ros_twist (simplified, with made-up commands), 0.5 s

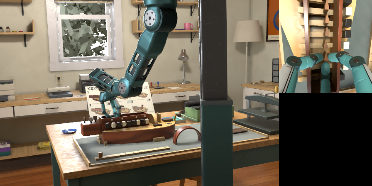R 387 -386 138, -31 6 -95, -1 100 6, 13, tips 0 -15 152, 14 8 151, -12 7 152. Base. Camera -16 1230 503, 16 -98 -14, -99 -16 -3

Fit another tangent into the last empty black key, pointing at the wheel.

twist: {linear: {x: -0.002, y: 0.035, z: 0.044}, angular: {x: 0.00, y: 0.01, z: 0.00}}
gripper: {position: 0.018}
thumb: {thumb_x: 0.000, thumb_y: -0.005, thumb_z: 0.000}
index: {index_x: 0.002, index_y: 0.002, index_z: 0.002}
middle: {middle_x: -0.005, middle_y: 0.003, middle_z: 0.000}
cmd_vel: {linear: {x: 0.000, y: 0.000}, angular: {z: 0.000}}
